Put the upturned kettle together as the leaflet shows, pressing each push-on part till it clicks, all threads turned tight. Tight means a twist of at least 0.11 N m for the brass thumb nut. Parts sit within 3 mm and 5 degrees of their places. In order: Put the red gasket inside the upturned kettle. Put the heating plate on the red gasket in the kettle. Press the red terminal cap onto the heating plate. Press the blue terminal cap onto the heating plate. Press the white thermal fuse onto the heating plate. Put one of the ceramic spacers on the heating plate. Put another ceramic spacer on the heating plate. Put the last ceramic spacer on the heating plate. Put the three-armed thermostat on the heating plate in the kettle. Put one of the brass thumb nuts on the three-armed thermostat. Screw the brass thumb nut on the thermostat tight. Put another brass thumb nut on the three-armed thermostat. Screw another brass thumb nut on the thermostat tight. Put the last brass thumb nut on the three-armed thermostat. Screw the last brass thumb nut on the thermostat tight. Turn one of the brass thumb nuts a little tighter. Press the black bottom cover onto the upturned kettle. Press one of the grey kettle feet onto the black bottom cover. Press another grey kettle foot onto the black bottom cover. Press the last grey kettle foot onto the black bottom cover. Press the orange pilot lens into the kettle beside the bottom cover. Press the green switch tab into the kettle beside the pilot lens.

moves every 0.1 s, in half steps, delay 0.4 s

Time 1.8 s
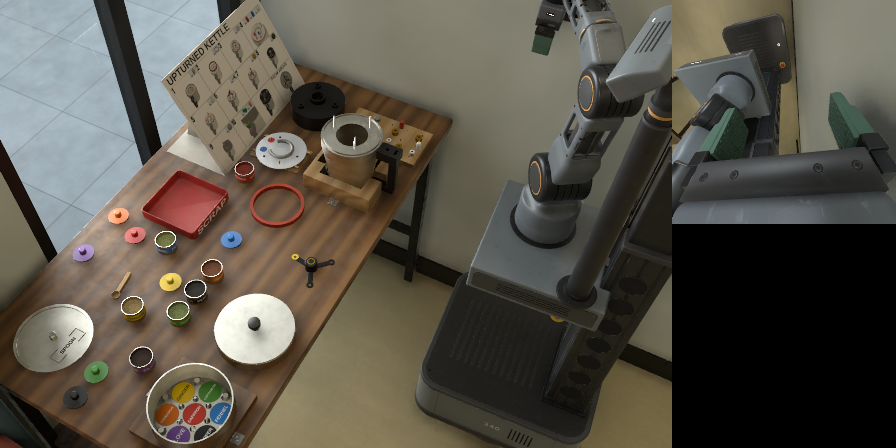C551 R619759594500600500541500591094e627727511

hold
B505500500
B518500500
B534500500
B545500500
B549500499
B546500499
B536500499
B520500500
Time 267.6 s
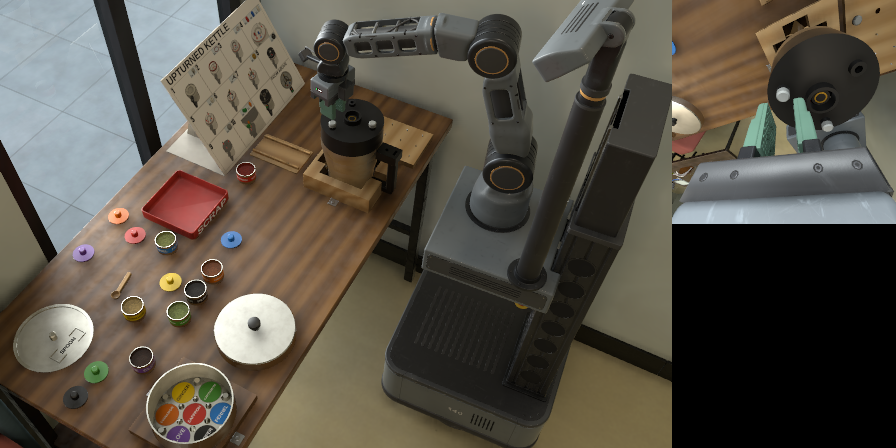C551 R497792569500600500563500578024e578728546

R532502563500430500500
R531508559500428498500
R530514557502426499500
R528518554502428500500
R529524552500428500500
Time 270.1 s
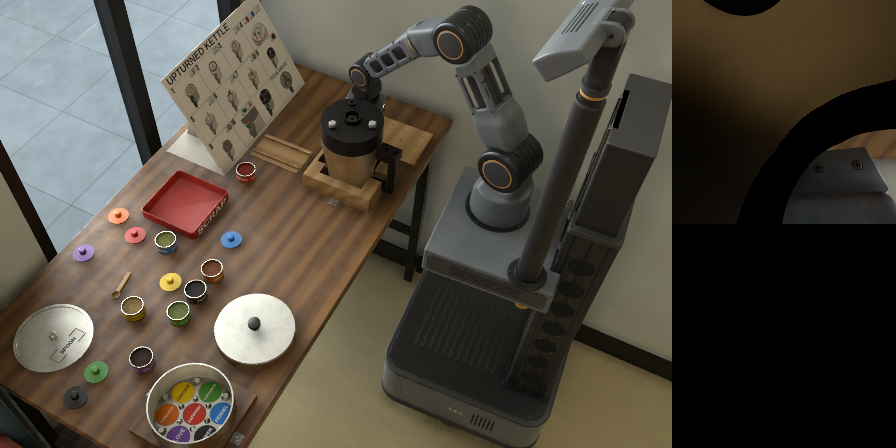C551 R518846610500600500405500532028e566738568

R500528500
R500524500
R500520500
R500514500
hold
hold
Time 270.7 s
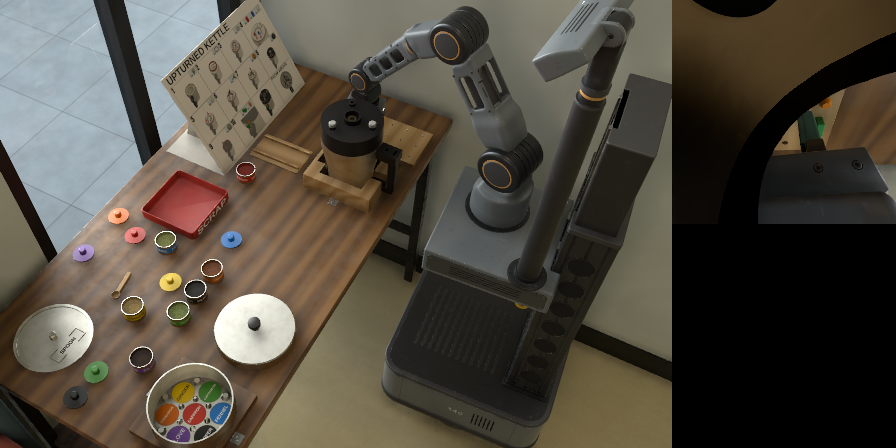C551 R518850610500600500406500533028e564740570

R500500500500500500472
hold
hold
hold
hold
hold
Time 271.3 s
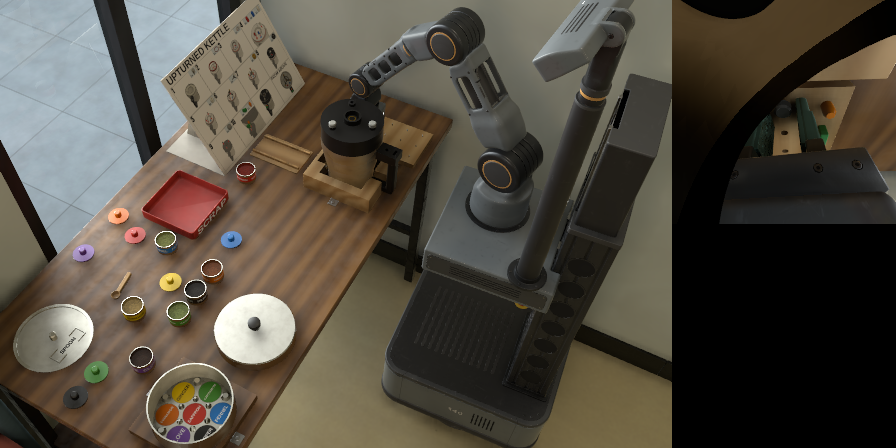C551 R518853610500600500406500533028e562741571

hold
hold
R500482500
R500460500
R500432500
R500410500
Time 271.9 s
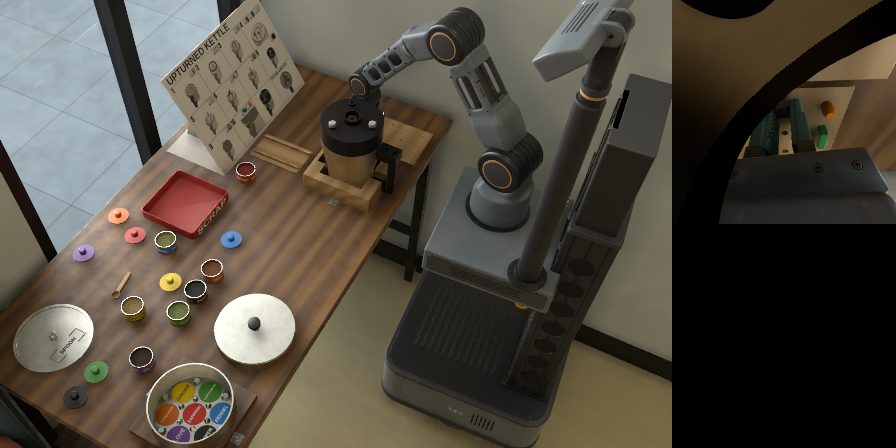C551 R518853610500600500406500533016e562741571

R500398500
R500398500
R497398495
R494398490
R492402482
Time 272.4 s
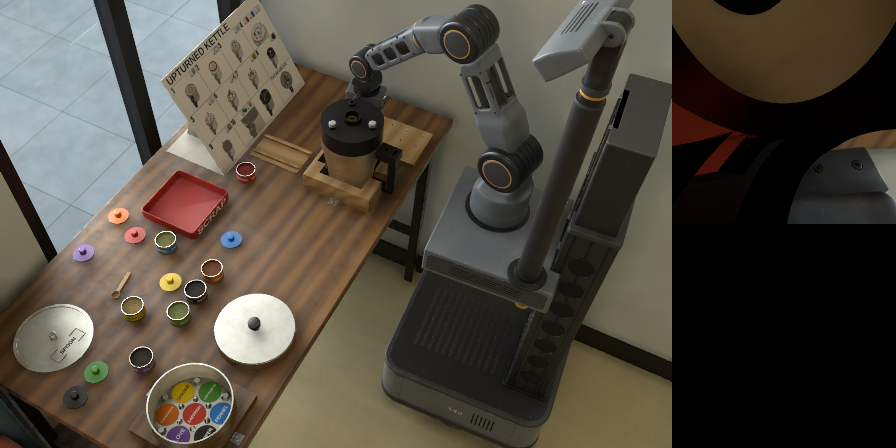C551 R518836610500600500406500533016e569736566

R486406472
R477414457
R472428446
R471460442
R474492446
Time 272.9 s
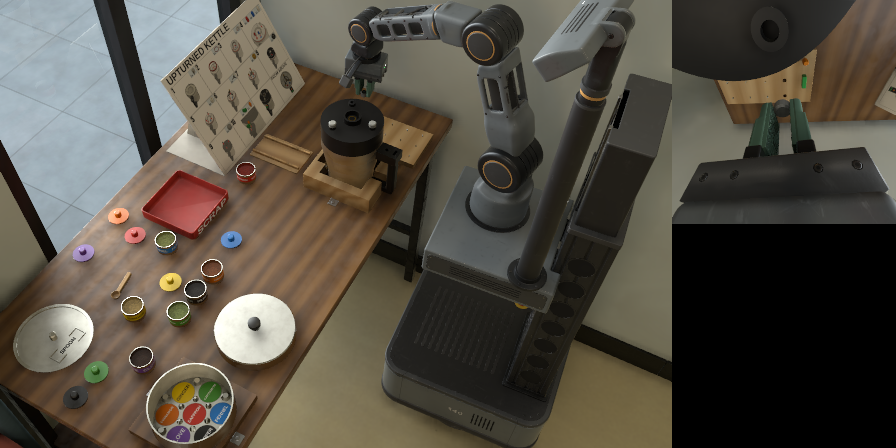C551 R517808607500600500406500533016e578729557

R482514465
R492524484
R497518495
hold
hold
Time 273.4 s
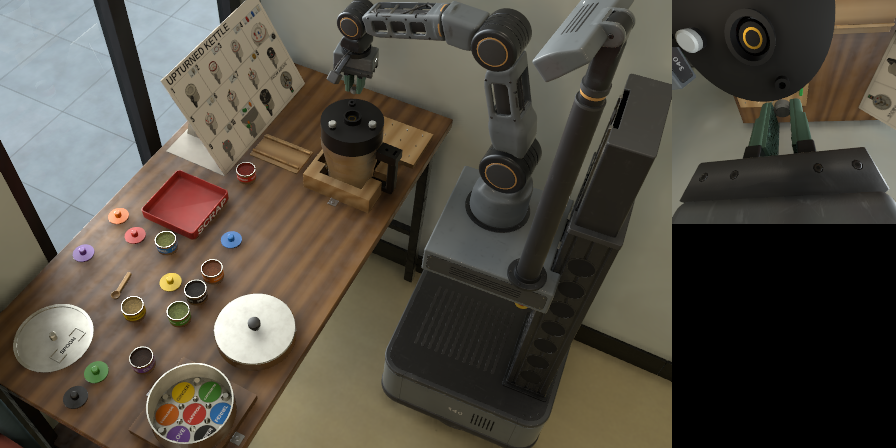C551 R510796592500600501406500533016e582727550

hold
R500502500
R500504498
R500506498
R500508500
R500510500
R500512500
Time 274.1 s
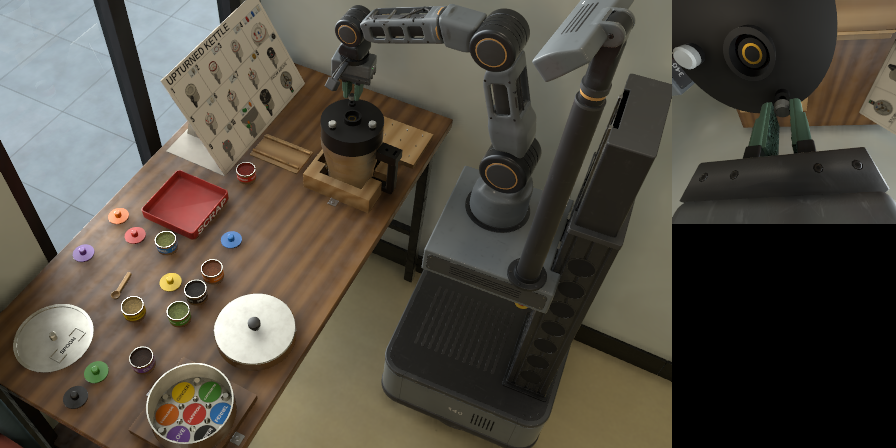C551 R509799591500600500406500533016e581727550

R500514500
R500518500
R500516500
R500520500
R500520500500500498500
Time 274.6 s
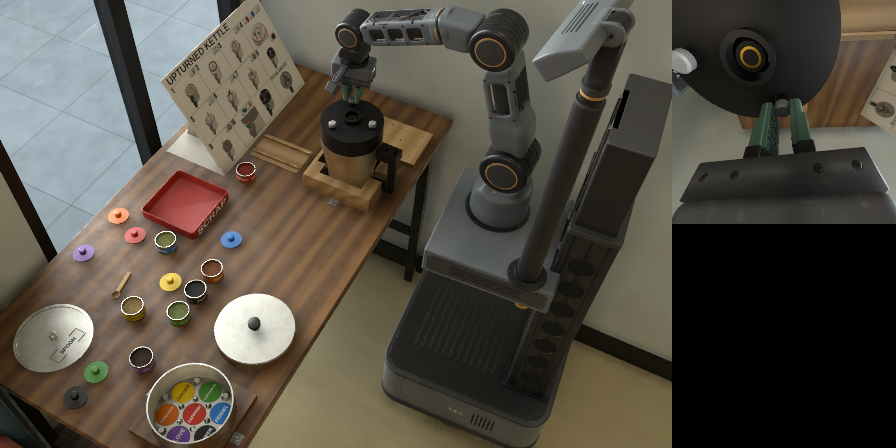C551 R509802591500600500406500533016e580728550

hold
R500512498
R500504498
R500500498
R500498498
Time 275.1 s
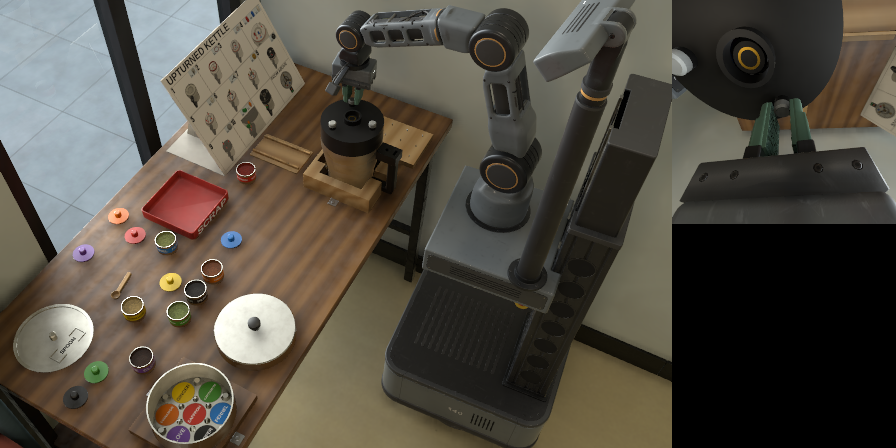C551 R509803591499600500406499533016e580728550

R500496500
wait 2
R500500500
R500502500500500500510
R500502498500500500508
R500502498
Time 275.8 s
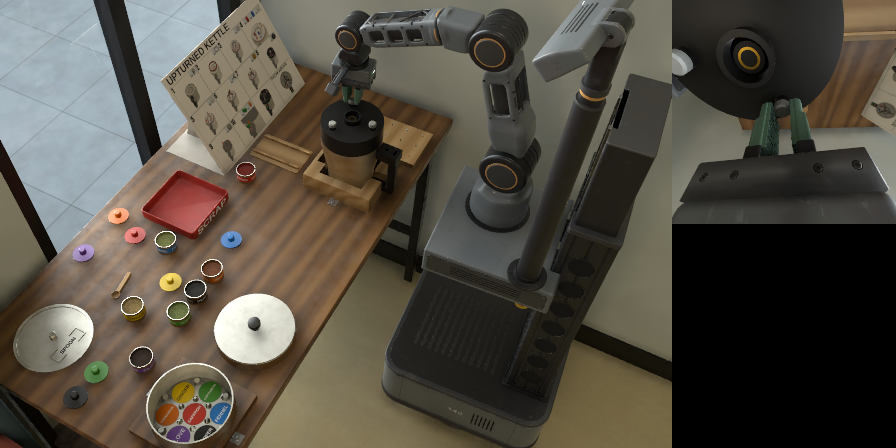C551 R509803591500600501406500533016e580728550

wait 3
R500498500
R500486502
R499472506
R499462531500502500500
R498464557500504500500
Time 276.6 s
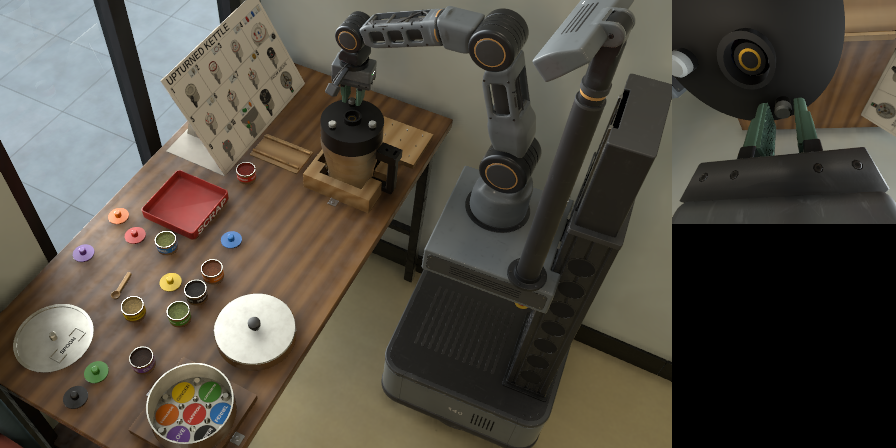C551 R509803591500600501406500533024e580728550

R496490575500504500500
R496524577500504500500
R495558565500504500500
R496584549500506500500
R499598531500506500500
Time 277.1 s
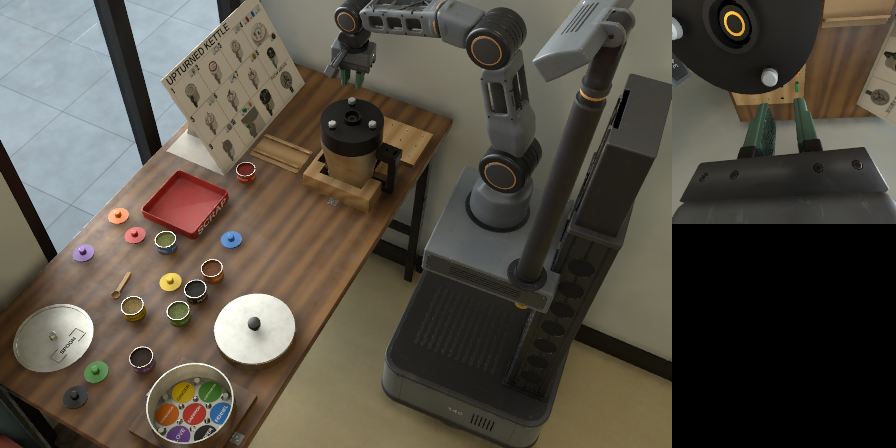C551 R509795600500600501406500535024e579728552

R500604518500504500500
R500604508500504500500
R499604504
R498598500
R500588500
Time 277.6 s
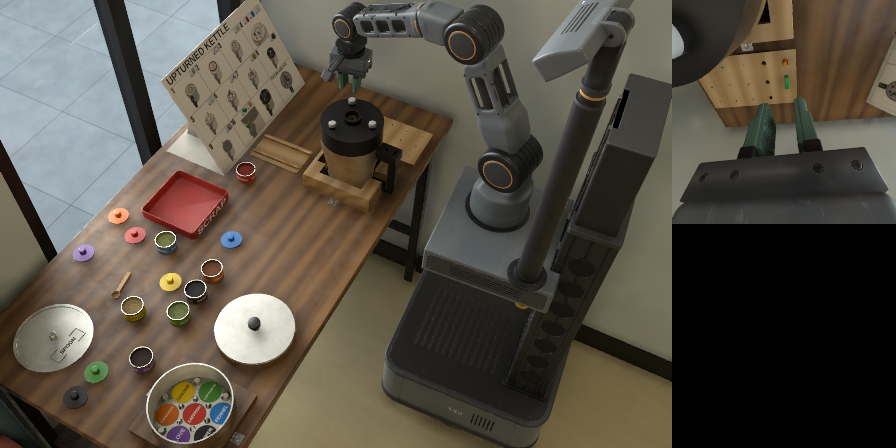C551 R508815614500600500408500539024e570734563

R500564500
R500540500
R500518498
hold
hold
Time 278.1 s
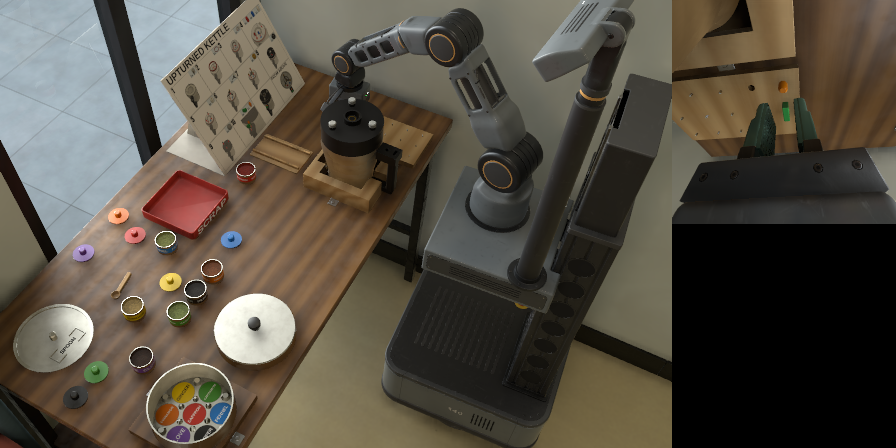C551 R508842614501600500409501541024e562741570

hold
R500512502
R500524502502502500500
R500528500
R500526498
R500520500
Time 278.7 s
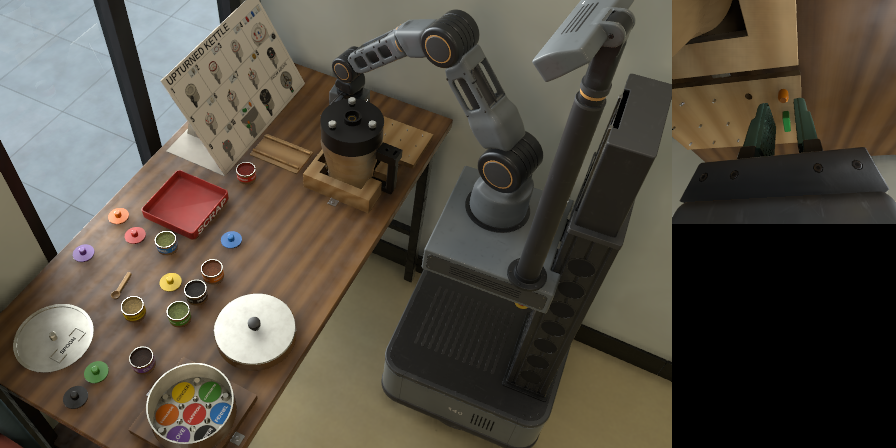C551 R508845614500600500409500540024e560743571

R500514500
hold
R500502500
R500500500500500500476
hold
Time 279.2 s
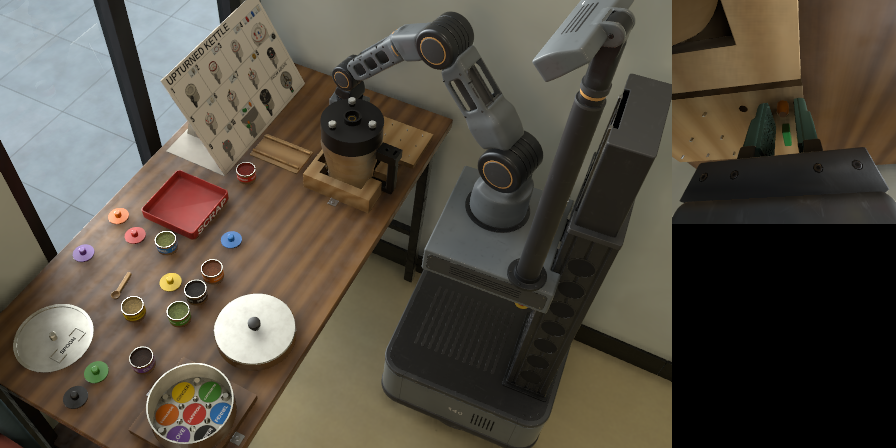C551 R508852614500600501409500541024e557746573

R500500500
hold
hold
hold
hold
hold
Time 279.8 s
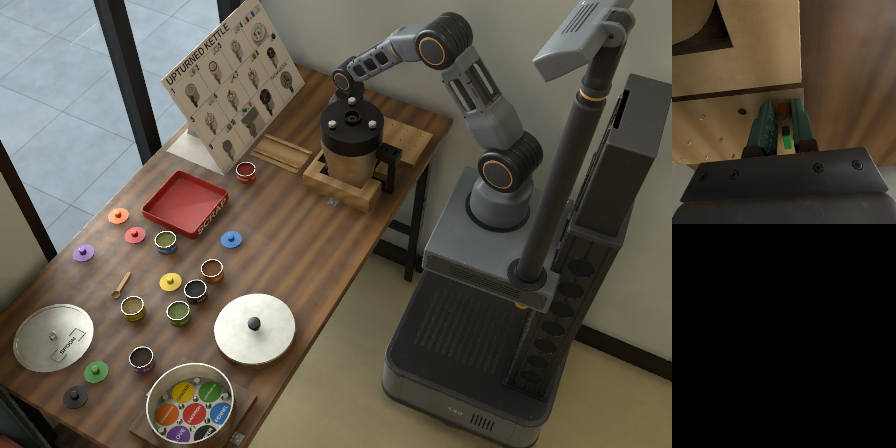C551 R508853614500600501409500541015e557746573

R500478500
R500454500
R500424500
R500402500
R500392498
R500392498
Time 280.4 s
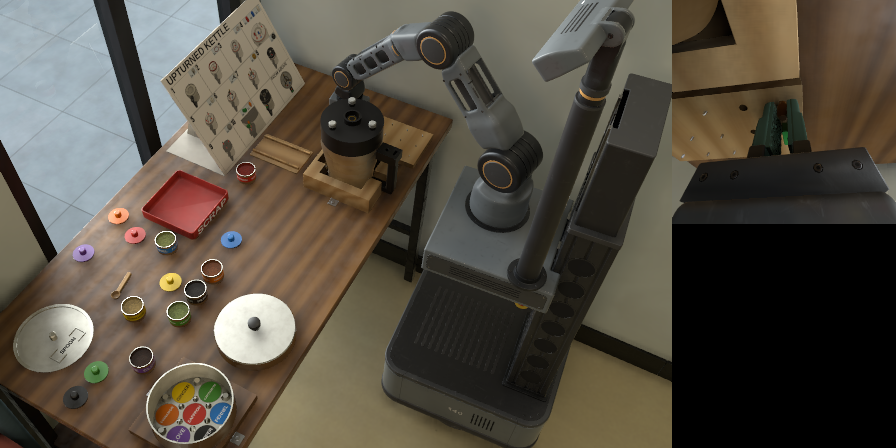C551 R508849614500600501409500541011e558745573

R504400493498508500500
R508406485500518500500
R512406474500528500500
R514400466500534500500
R518400459498540500500
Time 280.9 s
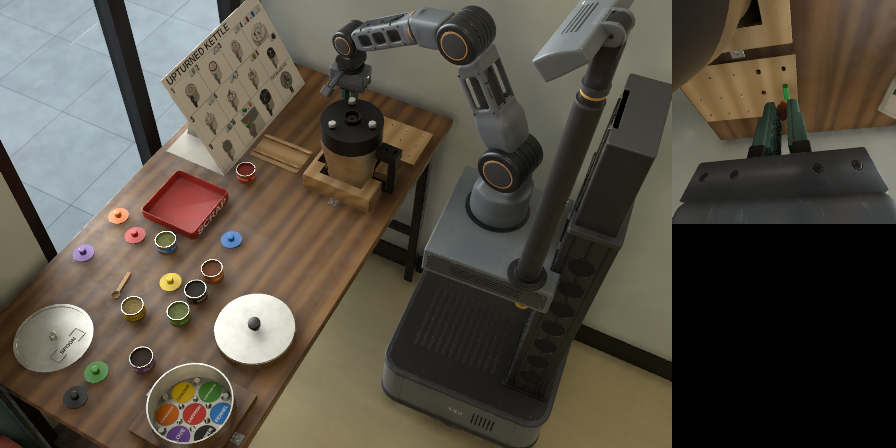C551 R508822614500600501409499542011e567736566

R522404452498542500500
R524410444498544500500
R527414441499546498500
R528420435500548498500
R532426427500548500500
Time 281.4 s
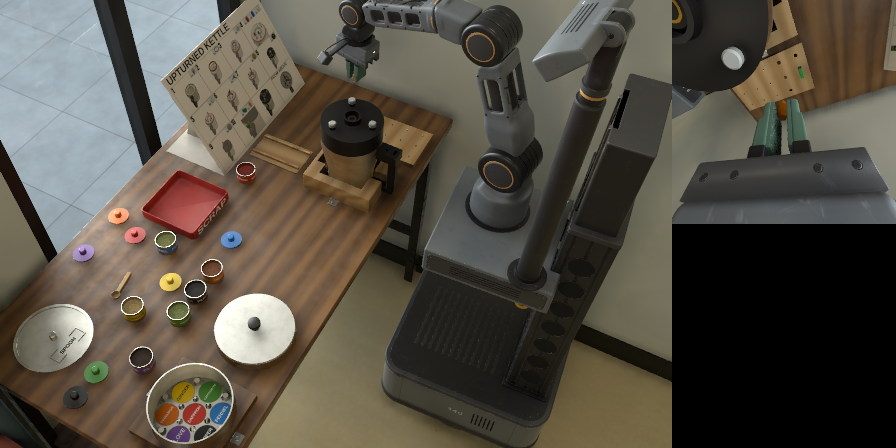C551 R512795605500600501426499568011e578729556

R536442418498548500500
R540464411498548500500
R538502412498548500500
R536542420498546500500
R525576440498544500500
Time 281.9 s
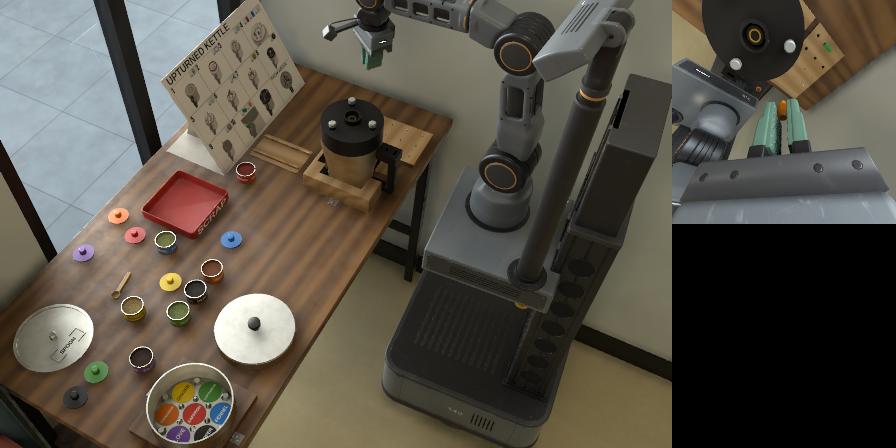C551 R520773587500600501463499593011e592725544

R519596457498544500500
R511606472498542500500
R509608482500538500500
R505604489500532500500
R503594495500526500500
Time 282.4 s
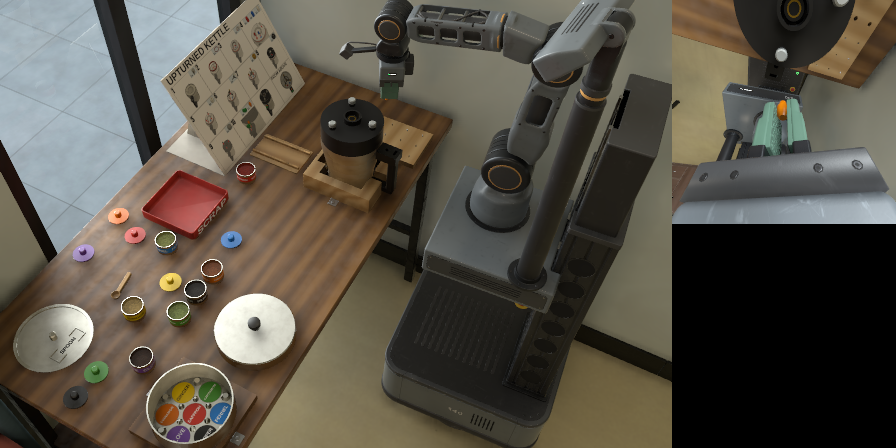C551 R529781567500600500506500600011e608725536

R500570498500516500500
R500544500
R500520500
hold
hold
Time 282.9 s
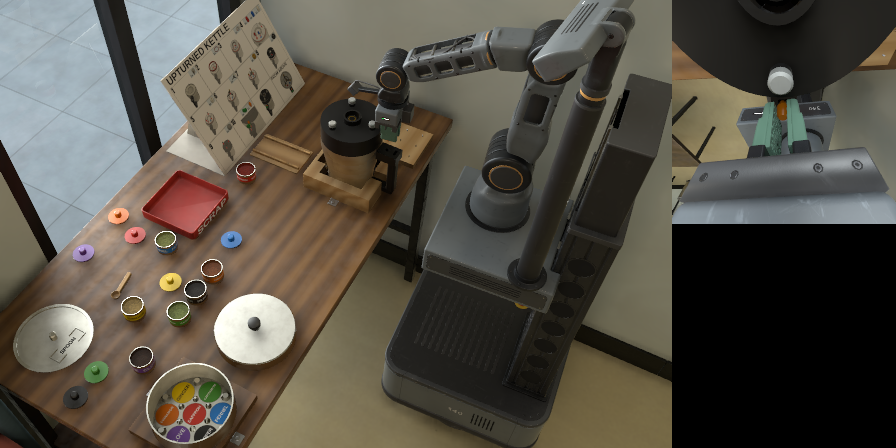C551 R531809563501600500536500593011e605725537

hold
R500502500500500502500
R500504502
R500506502
R500508500
R500510500
